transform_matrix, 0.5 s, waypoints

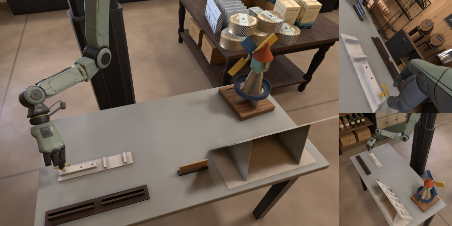R 465 -408 92, 17 -24 -96, 98 17 13, 16, tips 20 31 149, 21 81 150, 7 52 89, -13 48 79. Camera 1079 -274 876, -58 35 -74, 51 86 0
matrix: -0.127 0.978 0.168 0.465 0.957 0.165 -0.237 -0.408 -0.260 0.131 -0.957 0.092; gripper: 0.016; thumb: 0.020 0.031 0.149; index: 0.021 0.081 0.150; middle: 0.007 0.052 0.089; ring: -0.013 0.048 0.079

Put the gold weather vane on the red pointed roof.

matrix: -0.125 0.976 0.177 0.466 0.957 0.165 -0.239 -0.407 -0.263 0.139 -0.955 0.044; index: 0.020 0.082 0.150; middle: 0.007 0.052 0.090; ring: -0.013 0.049 0.079
